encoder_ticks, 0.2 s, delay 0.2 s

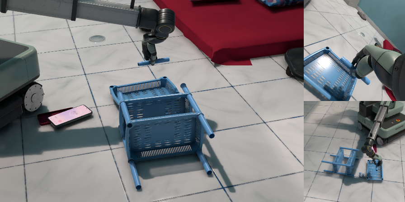R joints 57 79 216 199 34 -93 -120, 534 -579 168, 5 -3 -100, 52 85 0, 13, tips 16 31 124, 21 60 125, 3 58 125, -13 54 121. Torso joints 23. Camera -938 -1420 989, 75 42 -51, 49 -87 -1
2702,2942,216,199,2435,985,687,13,16,31,124,21,60,125,3,58,125,-13,54,121,23

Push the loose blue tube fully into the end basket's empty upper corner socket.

2721,2958,211,194,2443,981,713,0,15,53,116,20,47,120,4,51,122,-13,52,120,23
